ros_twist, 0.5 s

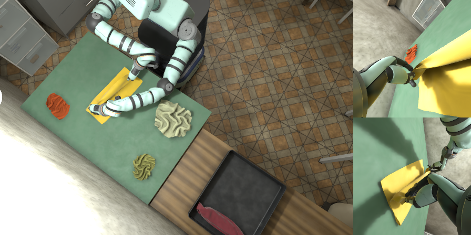R 508 69 46, 2 -50 -87, 100 8 -2, 0, tips 11 31 104, 18 40 105, 6 42 105. L 777 46 48, 19 -18 -96, -37 89 -24, 0, tips 14 -51 98, 17 -62 105, 5 -28 99. Base. Camera 798 600 1245, -20 -15 -97, -57 82 -1

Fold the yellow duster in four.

right_twist: {linear: {x: -0.002, y: 0.026, z: -0.028}, angular: {x: -0.01, y: 0.00, z: 0.15}}
right_gripper: {position: 0.000}
right_thumb: {thumb_x: 0.000, thumb_y: 0.000, thumb_z: 0.000}
right_index: {index_x: 0.000, index_y: 0.000, index_z: 0.000}
right_middle: {middle_x: 0.000, middle_y: 0.000, middle_z: 0.000}
left_twist: {linear: {x: 0.006, y: 0.025, z: -0.024}, angular: {x: -0.01, y: 0.04, z: -0.09}}
left_gripper: {position: 0.000}
left_thumb: {thumb_x: 0.000, thumb_y: 0.000, thumb_z: 0.000}
left_index: {index_x: 0.000, index_y: 0.000, index_z: 0.000}
left_middle: {middle_x: 0.000, middle_y: 0.000, middle_z: 0.000}
cmd_vel: {linear: {x: 0.000, y: 0.000}, angular: {z: 0.000}}
